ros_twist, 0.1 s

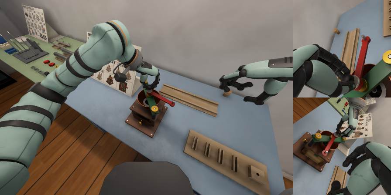R 316 -222 321, 0 0 -100, 64 77 0, 19, tips 14 17 91, 14 62 91, 5 37 62. L 434 -14 230, 1 0 -100, -26 97 0, 13, tips 13 -25 104, 18 -50 105, 4 -51 106. Base. Head 0 43. Camera 165 -1 515, 60 0 -80, 0 -100 0

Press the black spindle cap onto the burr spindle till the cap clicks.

right_twist: {linear: {x: 0.000, y: 0.000, z: 0.000}, angular: {x: 0.00, y: 0.00, z: 0.00}}
right_gripper: {position: 0.020}
right_thumb: {thumb_x: 0.000, thumb_y: 0.000, thumb_z: 0.000}
right_index: {index_x: 0.000, index_y: 0.000, index_z: 0.000}
right_middle: {middle_x: 0.000, middle_y: 0.000, middle_z: 0.000}
left_twist: {linear: {x: 0.006, y: 0.004, z: -0.019}, angular: {x: -0.04, y: -0.04, z: 0.04}}
left_gripper: {position: 0.000}
left_thumb: {thumb_x: 0.000, thumb_y: 0.000, thumb_z: 0.000}
left_index: {index_x: 0.000, index_y: 0.000, index_z: 0.000}
left_middle: {middle_x: 0.000, middle_y: 0.000, middle_z: 0.000}
cmd_vel: {linear: {x: 0.000, y: 0.000}, angular: {z: 0.00}}
head: {pan: 0.00, tilt: 0.00}
